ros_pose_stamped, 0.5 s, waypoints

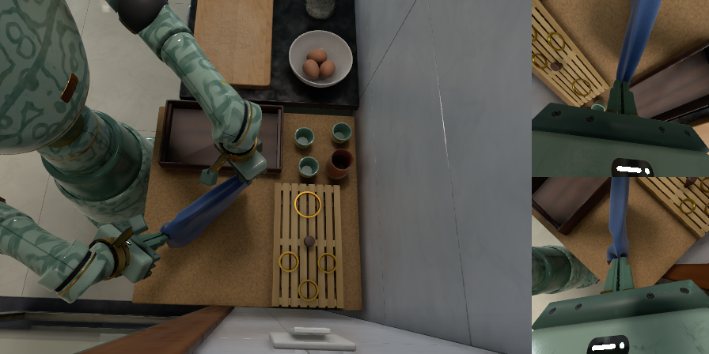R 382 -241 163, 29 42 -86, 90 -41 11, 2. L 514 -67 164, 5 -10 -99, -78 61 -11, 2. Base. Camera 585 -301 914, -2 31 -95, 98 22 4
right_pose: {position: {x: 0.3819, y: -0.2409, z: 0.1628}, orientation: {x: -0.803, y: -0.534, z: -0.247, w: 0.095}}
right_gripper: {position: 0.0018}
left_pose: {position: {x: 0.5143, y: -0.0672, z: 0.1638}, orientation: {x: -0.437, y: 0.898, z: -0.059, w: 0.002}}
left_gripper: {position: 0.0018}
base: {forward: 0.0000, left: 0.0000, turn_left: 0.000}

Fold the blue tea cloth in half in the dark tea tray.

right_pose: {position: {x: 0.3570, y: -0.1709, z: 0.1628}, orientation: {x: -0.864, y: -0.415, z: -0.201, w: 0.204}}
right_gripper: {position: 0.0002}
left_pose: {position: {x: 0.5366, y: -0.0498, z: 0.1642}, orientation: {x: -0.287, y: 0.957, z: -0.032, w: 0.016}}
left_gripper: {position: 0.0004}
base: {forward: 0.0000, left: 0.0001, turn_left: 0.000}
